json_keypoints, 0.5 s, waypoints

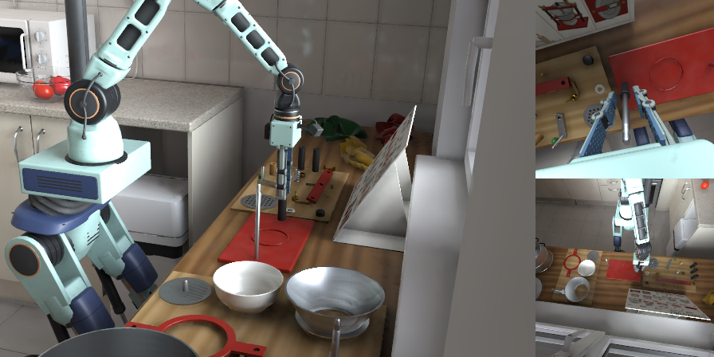R 479 126 101, 0 0 -100, 0 -100 0, 37. Base. Camera 786 -1311 663, -22 91 -34, 97 25 3
{"arm": {"points": [479.3, 126.5, 220.9, 479.4, 154.5, 100.8, 479.3, 97.4, 101.0]}, "base": [0.0, 0.0, 0.000]}

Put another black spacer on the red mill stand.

{"arm": {"points": [477.1, 137.7, 347.1, 477.0, 165.7, 227.0, 476.9, 108.6, 227.2]}, "base": [-0.1, 0.0, 0.000]}
